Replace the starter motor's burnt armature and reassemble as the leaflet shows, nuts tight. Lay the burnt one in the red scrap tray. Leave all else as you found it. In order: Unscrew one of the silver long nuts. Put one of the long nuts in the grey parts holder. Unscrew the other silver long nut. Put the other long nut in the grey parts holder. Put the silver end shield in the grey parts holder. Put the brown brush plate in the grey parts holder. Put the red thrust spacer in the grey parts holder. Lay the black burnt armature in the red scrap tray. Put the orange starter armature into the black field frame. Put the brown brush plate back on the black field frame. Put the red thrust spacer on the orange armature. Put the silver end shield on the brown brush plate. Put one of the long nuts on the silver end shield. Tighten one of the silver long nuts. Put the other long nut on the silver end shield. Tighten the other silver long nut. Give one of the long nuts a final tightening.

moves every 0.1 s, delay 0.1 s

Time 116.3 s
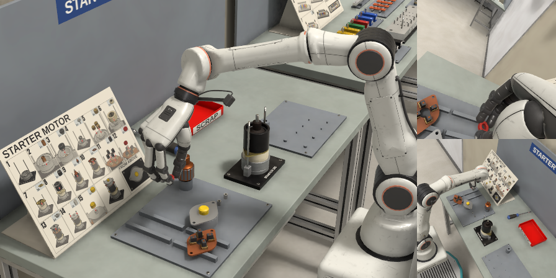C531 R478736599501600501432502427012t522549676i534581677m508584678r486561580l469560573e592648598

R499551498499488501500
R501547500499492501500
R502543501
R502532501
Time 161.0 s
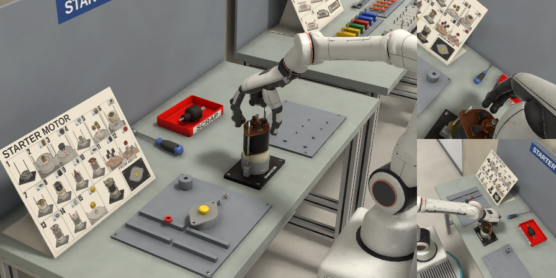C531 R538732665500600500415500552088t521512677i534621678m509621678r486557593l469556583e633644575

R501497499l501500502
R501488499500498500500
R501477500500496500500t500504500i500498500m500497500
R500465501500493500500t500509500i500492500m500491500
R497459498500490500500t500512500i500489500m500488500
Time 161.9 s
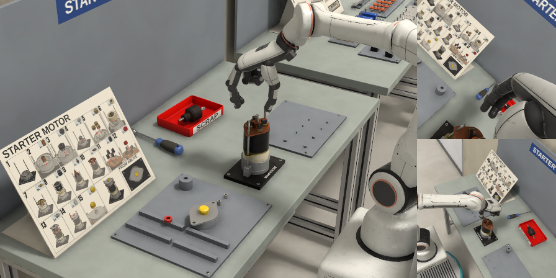C531 R532710658500600501405500530056t521527677i534605678m509604678r486557594l470555585e633644577

R465500464499483500500t500510500i500494500m500495500
R466500464499482501500t500509500i500495500m500495500
R467500465498482501500t500502499i500496499r500500499l500500499
R468500466498482501500t500501500i500497500r500499500l501500500
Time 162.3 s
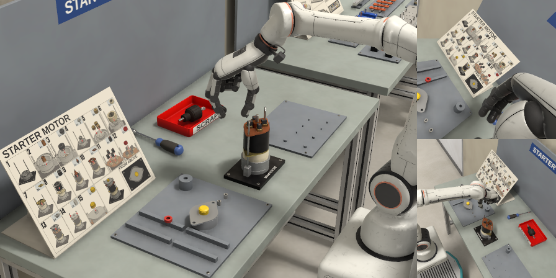C531 R517710643501600501400501504035t521538677i534595678m509595678r486557594l470555585e629643583

R468501466499483501500t500501500i500498500
R469501467499483501500t500506499i500498499m500499499r500500498l501500499
R469502467498482501500t500501500i500500499m501500500r500501500l500500501
R469504467498482501500t500501500i500501500
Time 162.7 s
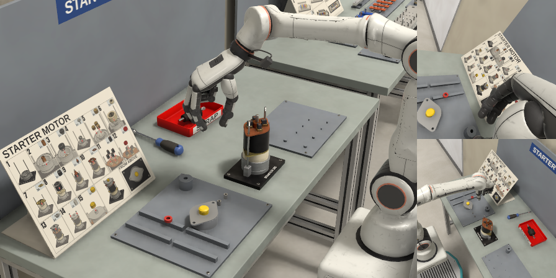C531 R503710628501600501402501478030t521541676i533591678m509592677r486557593l470555584e621643590

R469508467499482501500t500499501m500501501r500500501l500500501
R470512467499483501500
R471519468498483501500
R473526471498483501500
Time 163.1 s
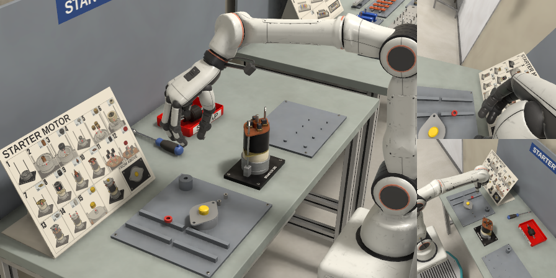C531 R489714614501600501412502452032t521540677i534593678m509593678r486557594l470555585e608644595

R477534475499483501500
R481541479499484502500
R487546485499485502500
R492548490499486501500
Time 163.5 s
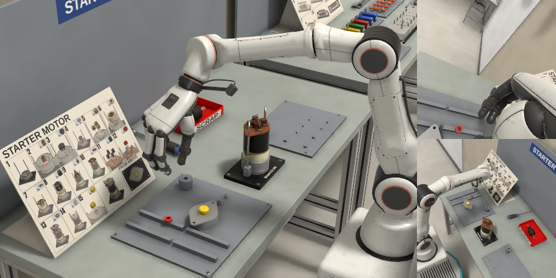C531 R479730603501600501427501432032t521540677i534593678m509593678r486557594l470555585e594648598

R496548495499488501500
R499545498499490501500
R501534499499493500500
R501523500499496500500
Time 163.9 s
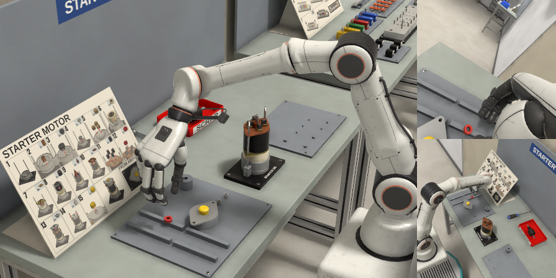C531 R477750601500600500440500420032t521540677i534593678m509593678r486557594l470555585e584652601

R501511500
R502502501500500501500
hold
hold
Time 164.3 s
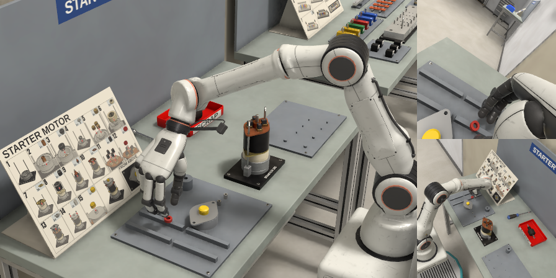C531 R477755601500600500442500418032t521540677i534593678m509593678r486557594l470555585e583653602

hold
hold
R502499500
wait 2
R502500500
R501506495
R500513491
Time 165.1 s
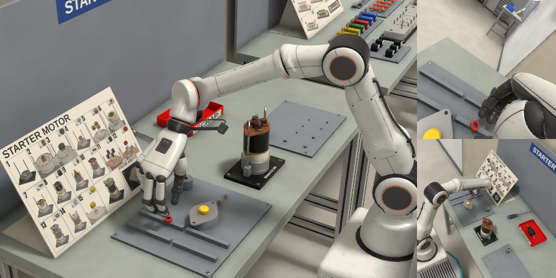C531 R477755601500600500442500419032t521540677i534593678m509593678r486557594l470555585e583653602

R500518492
R501517495
R501511498
hold
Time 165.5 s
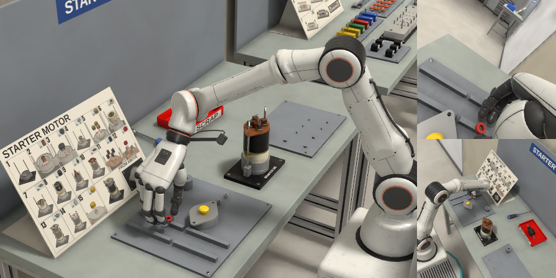C531 R476763598500600500442500418032t521540677i534593678m509593678r486557594l470555585e580654602

hold
Rt500504500i500497500m500496500
Rt500506500i500495500m500494500
Rt500506500i500495500
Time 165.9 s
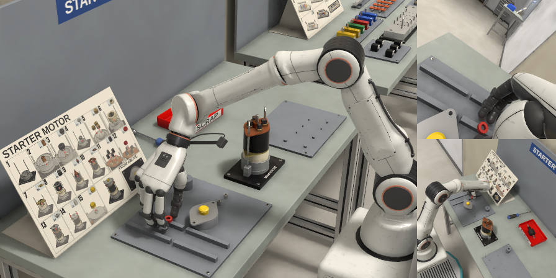C531 R476763598500600500442500418028t521542677i534591678m509591678r486557594l470555585e580654602

Rt500505500i500495500m500494500
Rt500505500i500495500m500494500
Rt500505500i500495500m500494500
Rt500500499i500494500m500494500
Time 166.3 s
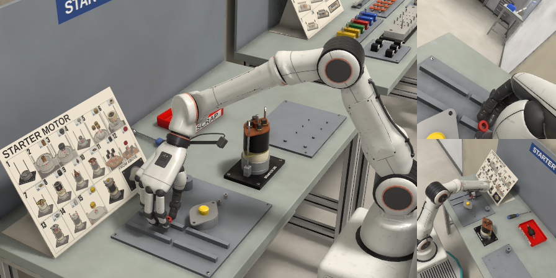C531 R476763598500600500442500419015t522548677i534585678m509584679r486557594l470555585e580654602

Rt500503499i500498499m500498499
Rt500508498i499498499m500498498r500500497l501500498
Rt501511498m500498498r500500496l501501496
Ri499497499r500500496
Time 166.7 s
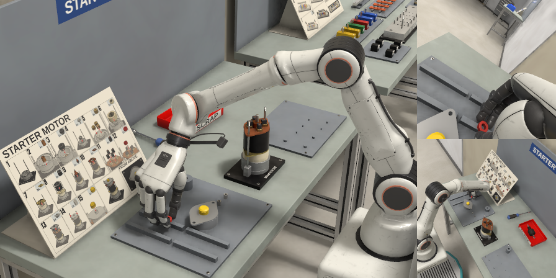C531 R476763598500600500442500418014t521549677i534584678m509583678r486557592l470555584e580654602

Ri499495498m500495498r500500496l501501496
Rr500500496l501501496
Rr500501496
Rr500501496l500501497
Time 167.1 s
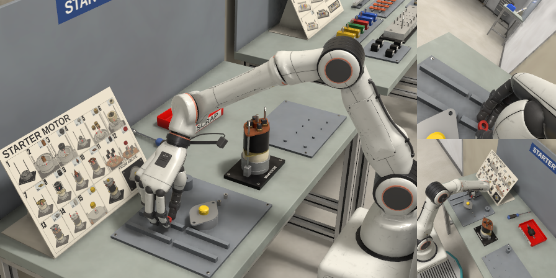C531 R476763598500600500442500419013t522549677i533584678m509583678r486557587l470557578e580654602

R502497500r500501496l500501497
R502488500
R501477500r500501496l500501497
R501465500500503500500
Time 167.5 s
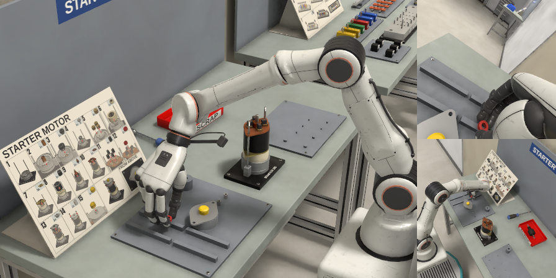C531 R476760598500600500442500419013t522549677i533584678m509583678r486558583l470558575e582653601

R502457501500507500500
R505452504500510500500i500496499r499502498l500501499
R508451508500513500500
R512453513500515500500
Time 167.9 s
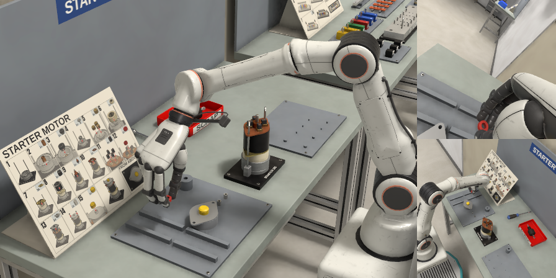C531 R477741599499600500433499426013t522549677i534584678m509583678r486560580l469559573e593648598

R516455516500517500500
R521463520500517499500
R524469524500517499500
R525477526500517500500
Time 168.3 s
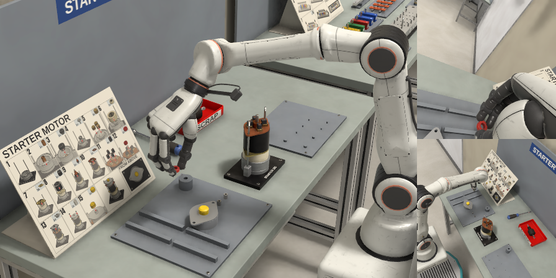C531 R485723607500600499416499446012t522549677i534584678m509582678r486560580l469560573e608644594

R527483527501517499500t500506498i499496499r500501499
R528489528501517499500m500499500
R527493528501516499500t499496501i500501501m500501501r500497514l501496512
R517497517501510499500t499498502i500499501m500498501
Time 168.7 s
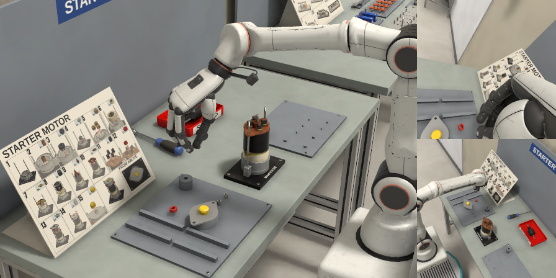C531 R496716618499600499405499470000t522558675i533579677m509578676r486561579l469560573e621643590

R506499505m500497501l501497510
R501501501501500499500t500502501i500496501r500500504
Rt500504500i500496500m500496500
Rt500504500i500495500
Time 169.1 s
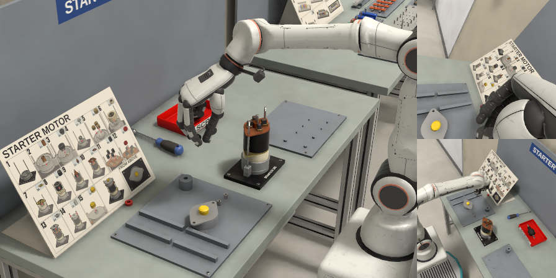C531 R499716621500600500403500476000t521556677i533578679m509575678r486557594l470555584e622643589

R501499500500500500500t500502499i500499499m500499500
Rt500497500i501506501m500499499
Rt499480504i500526505m498489485
Rt499453504i497545505m498481459
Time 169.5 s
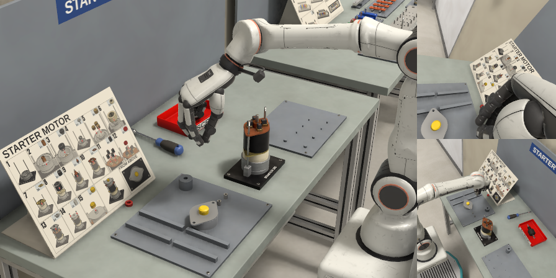C531 R499716621500600500403500476000t522558676i534576678m509574678r486557594l470555585e622643589

Rt501449502i493556499m500487440
Rt502455497i490544495m502498450
Rt501470495i491529493
Rt500479495i494513496
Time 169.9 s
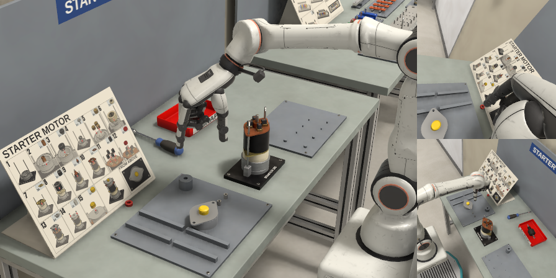C531 R499716621500600500403500476078t522500679i526640679m509558613r486557594l470555585e622643589

Rm500503495
hold
Rt500501500i500499500
R496502500500504500500t500512502i500494502
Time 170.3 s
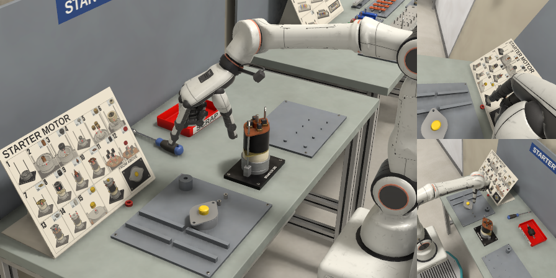C531 R499716621500600500403500476099t522484675i522649676m509561606r486557594l470555585e622643589

R488507499500510501500t500517502i500489502
R484509498500515501500t499515501i499485501
R484509498500517501500t499511500i499487500
R484508498500518501500t500510499i500490499
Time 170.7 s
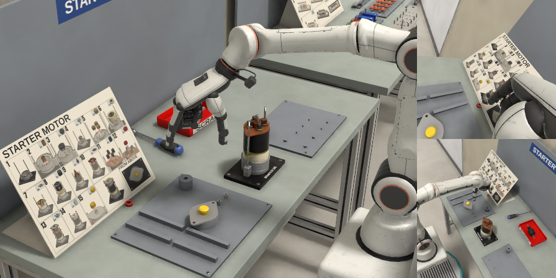C531 R494719621500600499400500493075t522502677i521634678m509562606r486557594l470555585e621643590

R485507498500518502500t500512500i500489500
R487506498500518502500t500513500i500488500
R488506499500518502500t500511498i500487500
R488506499500518502500t500510494i500488493
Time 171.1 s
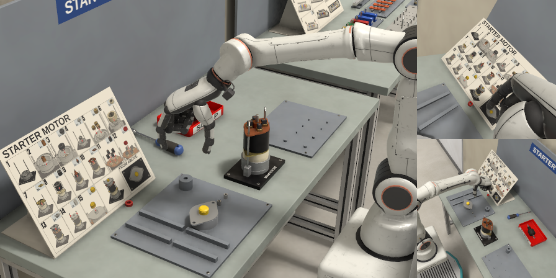C531 R487723620499600498402499521053t521516677i521620678m509562606r486557594l470555585e619643590

R488506498500518502500t500509488i500488486
R489506498500517502500t501509484i502488480
R489505499501517501500t500503491i502489485
R489505499501518501500t501505490i502490493
